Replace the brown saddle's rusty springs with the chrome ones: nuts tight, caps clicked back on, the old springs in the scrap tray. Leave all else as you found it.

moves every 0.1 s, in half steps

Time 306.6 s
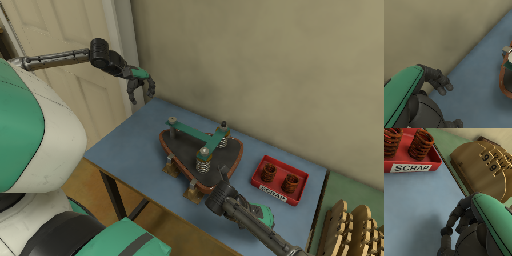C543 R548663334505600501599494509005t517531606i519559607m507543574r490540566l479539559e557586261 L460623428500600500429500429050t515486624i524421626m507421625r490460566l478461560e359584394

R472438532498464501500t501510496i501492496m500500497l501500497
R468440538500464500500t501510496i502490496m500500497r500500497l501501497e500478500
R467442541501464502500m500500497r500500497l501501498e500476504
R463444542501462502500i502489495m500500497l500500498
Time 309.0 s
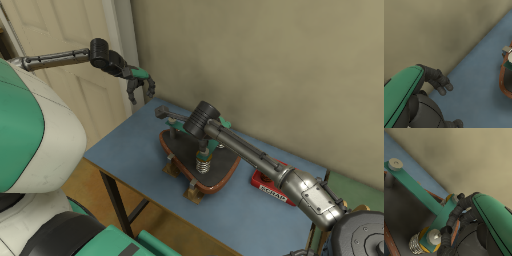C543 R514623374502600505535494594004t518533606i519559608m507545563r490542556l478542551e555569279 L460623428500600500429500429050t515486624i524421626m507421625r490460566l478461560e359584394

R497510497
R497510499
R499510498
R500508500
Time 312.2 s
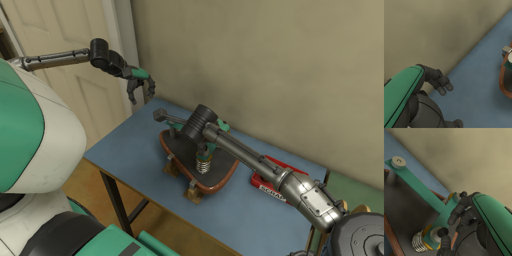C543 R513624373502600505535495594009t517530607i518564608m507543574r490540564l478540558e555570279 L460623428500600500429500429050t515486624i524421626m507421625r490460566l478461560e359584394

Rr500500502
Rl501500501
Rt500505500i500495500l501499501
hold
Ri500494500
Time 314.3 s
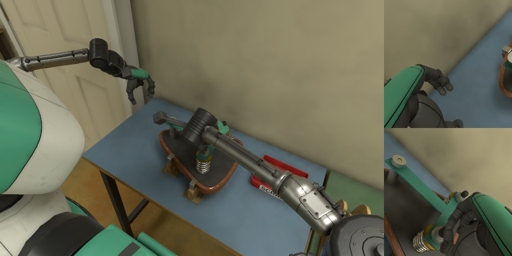C543 R513626373502600507535493593000t517540605i519551606m507543568r490540561l479539555e555571279 L460623428500600500429500429050t515486624i524421626m507421625r490460566l478461560e359584394

R501528497m500500497l500501498
R503530497t503518489m500500497r500501497l500501498e498502505
R503530497m500500497l500501498
Rm500501498
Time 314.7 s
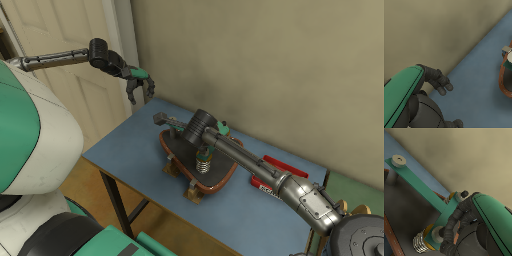C543 R513626373502600507535493593000t517540605i520551606m507543565r490541558l479540552e555570279 L460623428500600500429501429050t515486624i524421626m507421625r490460566l478461560e359584394

Rm500501498r500501499l500501499
Rl500501499
R501524497t503516491i503486491
R501510497t501503501i501499499m500500502r500499502l500500502
R501490497t498486504i497518503m499499508r500499504l500499504
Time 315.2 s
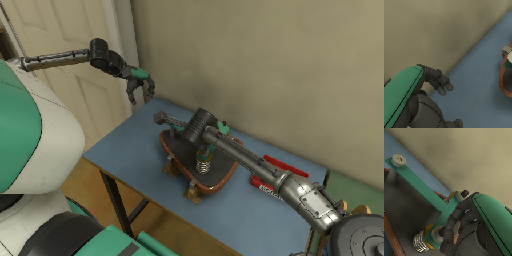C543 R513626373502600506535494593000t518541605i520552606m507544564r491541558l478541552e555570279 L460623428500600500429500429050t515486624i524421626m507421625r490460566l478461560e359584394

R500460496t498476504i496528503m499497509r500499508l501498507
R503428490498502501500t497477502m499499508
R509414473498508501500t499484501m500501505
R515418456498510501500t500493500l500500502e496476457
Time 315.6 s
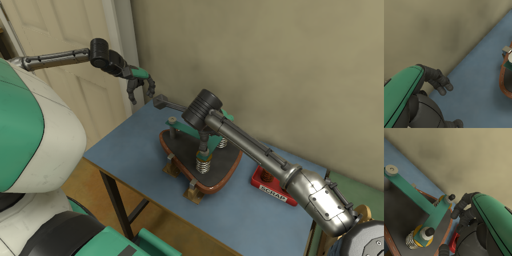C543 R514614370502600505537495593027t515518608i516578609m506543573r491540565l479539559e555567276 L460623428500600500429500429050t515486624i524421626m507421625r490460566l478461560e359584394

R523426439496510501500r500500501
R528434429494510502500
R530440424494510502500
R529448422496510501500
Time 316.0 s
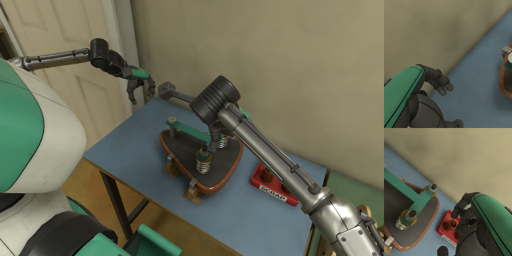C543 R520598355501600502545498589032t516514609i516579609m506544575r491540566l479539560e554566262 L460623428500600500429500429050t515486624i524421626m507421625r490460566l478461560e359584394

R529458422496510501500
R527472431496508501500
R520488451496506501500
R512500471
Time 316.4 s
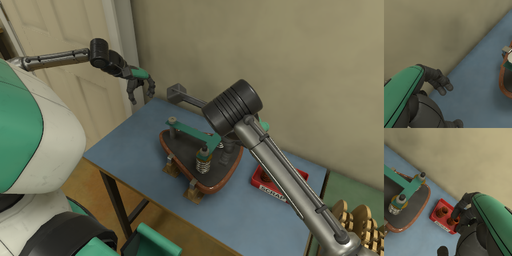C543 R525594342500600501550499587032t516514609i516579609m506544575r491540566l479539560e553571250 L460623428500600500429500429050t515486624i524421626m507421625r490460566l478461560e359584394

R506502487497502499500
hold
hold
hold
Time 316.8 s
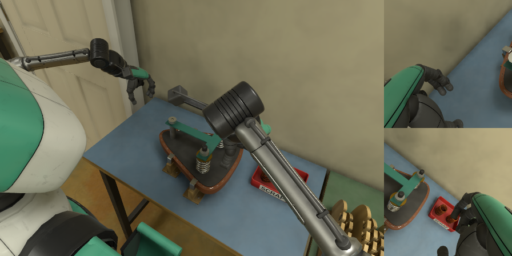C543 R525594341500600500551500586032t516514609i516579609m506544575r491540566l479539560e553572249 L460623428500600500429500429050t515486624i524421626m507421625r490460566l478461560e359584394

hold
hold
hold
hold
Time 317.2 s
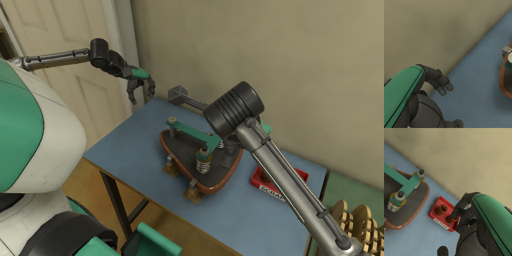C543 R526594341500600500551500586032t516514609i516579609m506544575r491540566l479539560e553572249 L460623428500600500429500429050t515486624i524421626m507421625r490460566l478461560e359584394

hold
hold
hold
hold
